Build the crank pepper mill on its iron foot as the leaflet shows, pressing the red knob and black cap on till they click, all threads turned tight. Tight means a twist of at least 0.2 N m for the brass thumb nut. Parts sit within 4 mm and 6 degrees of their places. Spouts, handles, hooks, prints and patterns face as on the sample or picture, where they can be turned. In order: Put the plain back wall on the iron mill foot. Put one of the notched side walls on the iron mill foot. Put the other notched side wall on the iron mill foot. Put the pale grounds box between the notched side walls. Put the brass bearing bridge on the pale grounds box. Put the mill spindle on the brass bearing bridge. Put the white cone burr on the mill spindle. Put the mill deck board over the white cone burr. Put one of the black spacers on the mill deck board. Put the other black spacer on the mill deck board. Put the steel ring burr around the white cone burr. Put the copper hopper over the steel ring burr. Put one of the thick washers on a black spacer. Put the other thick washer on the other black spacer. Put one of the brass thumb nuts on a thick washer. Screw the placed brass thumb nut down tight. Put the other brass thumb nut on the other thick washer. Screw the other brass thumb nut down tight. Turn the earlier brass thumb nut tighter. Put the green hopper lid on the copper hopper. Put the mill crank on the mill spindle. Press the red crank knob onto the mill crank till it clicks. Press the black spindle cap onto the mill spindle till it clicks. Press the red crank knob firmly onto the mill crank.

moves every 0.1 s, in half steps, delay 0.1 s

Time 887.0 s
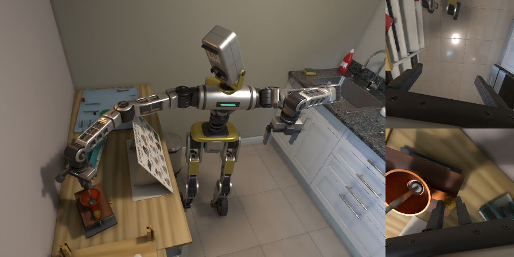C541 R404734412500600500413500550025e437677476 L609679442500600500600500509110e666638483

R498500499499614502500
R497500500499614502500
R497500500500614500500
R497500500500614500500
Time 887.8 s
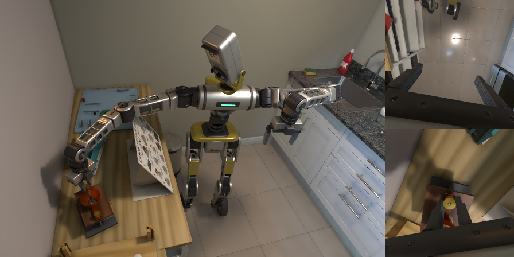C541 R405734412500600500557500582025e437677476 L609679442500600500600500509110e666638483

R497500500502614501500e502494501
R497500500500614500500
R499500502500606500500
R499500502500568500500
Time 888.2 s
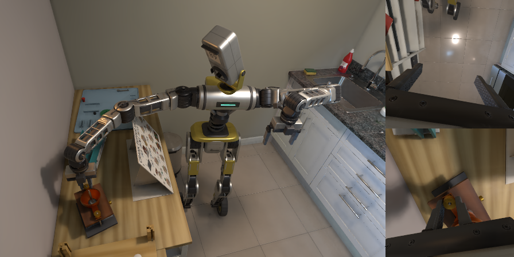C541 R404734412500600500599500513025e437677476 L609679442500600500600500509110e666638483

R499500502500526500500
hold
hold
R499500502500500500506
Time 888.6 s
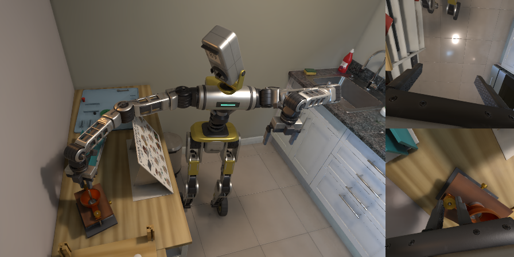C541 R404734412500600500599500483025e437677476 L609679442500600500600500509110e666638483

hold
hold
hold
R501500498500492500500
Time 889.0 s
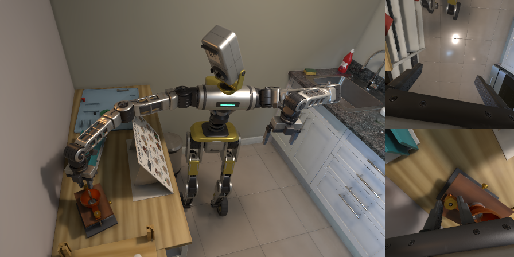C541 R404734412500600500599500483031e437677476 L609679442500600500600500509110e666638483

R501500498500454500500
R500500500500412500500
R500500500500390500500
R500500500500386500500
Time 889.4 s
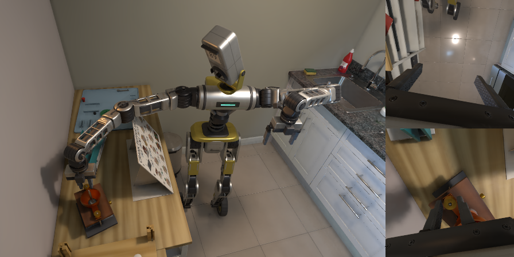C541 R404734412500600500597500525031e437677476 L609679442500600500600500509110e666638483

R500500500500386500500
R500500500500388500500
R500500500499388502500
R500500500499386502500
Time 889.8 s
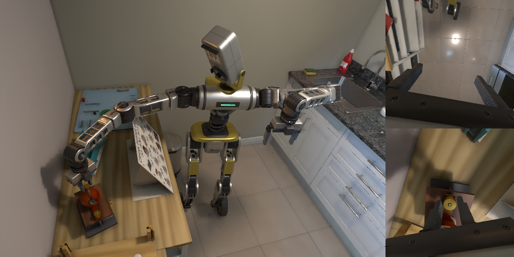C541 R404734412500600500547500588031e437677476 L609679442500600500600500509110e666638483

R500500500500386500500
R500500500500386500500
R500500500500388500500
R500500500502388501500e500492500
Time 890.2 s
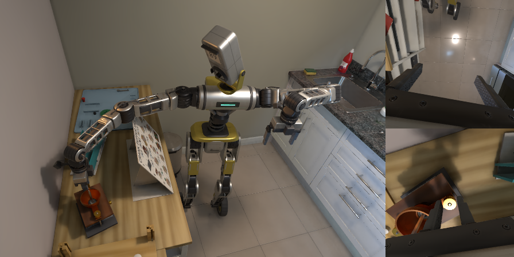C541 R404734412500600500466500594031e437677476 L609679442500600500600500509110e666638483

R500500500500386500500
R498500499500386500500
R498500499500388500500
R501500498500386500500
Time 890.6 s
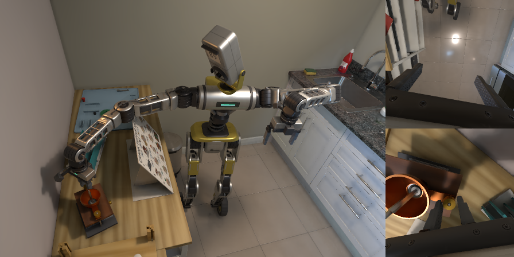C541 R404734412500600500408500539031e437676476 L609679442500600500600500509110e666638483

R500500500500386500500
R500500500500386500500
R499500502500388500500
R500500500500388500500
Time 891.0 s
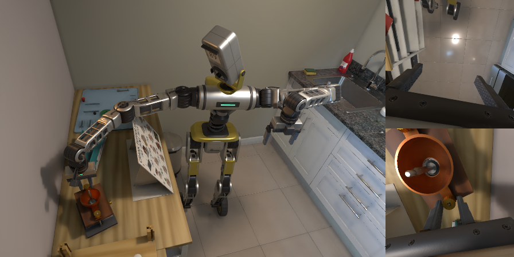C541 R404734412500600500409500458031e437677476 L609679442500600500600500509110e666638483

R500500500500386500500
R500500500500386500500
R500500500500386500500
R500500500500388500500
